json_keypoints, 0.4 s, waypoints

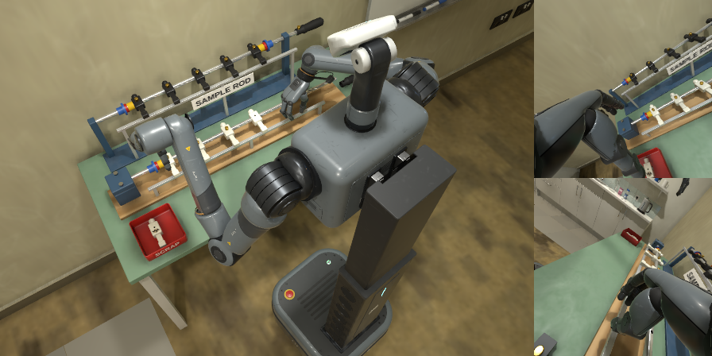R 487 -203 112, -9 2 -100, 8 100 1, 32, tips 17 23 124, 26 71 125, 6 72 125, -13 40 66. L 468 336 372, 0 0 -100, -100 0 0, 96, tips 17 13 122, 29 -106 123, 6 -107 125, -18 -107 121. Base. Camera -323 515 1390, 44 -30 -85, -63 -78 -4
{"right": {"points": [498.0, -205.0, 231.4, 485.0, -229.3, 111.7, 489.1, -177.0, 112.1], "thumb": [17.1, 22.5, 123.7], "index": [25.8, 71.4, 124.7], "middle": [5.6, 71.6, 124.7], "ring": [-13.1, 40.2, 66.5]}, "left": {"points": [468.3, 335.7, 491.7, 410.5, 335.6, 371.6, 526.5, 335.6, 371.8], "thumb": [16.9, 12.7, 122.0], "index": [29.1, -106.0, 123.5], "middle": [5.6, -106.9, 124.6], "ring": [-18.0, -107.0, 121.0]}, "base": [0.0, 0.0, 0.000]}

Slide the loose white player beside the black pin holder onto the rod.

{"right": {"points": [439.7, -344.0, 217.8, 430.5, -368.3, 97.8, 434.6, -316.2, 98.3], "thumb": [17.2, 22.3, 123.7], "index": [25.5, 71.1, 124.7], "middle": [5.6, 72.0, 124.7], "ring": [-13.2, 40.2, 66.4]}, "left": {"points": [468.2, 335.7, 491.9, 410.4, 335.7, 371.8, 526.4, 335.7, 372.0]}, "base": [-0.1, 0.0, 0.000]}
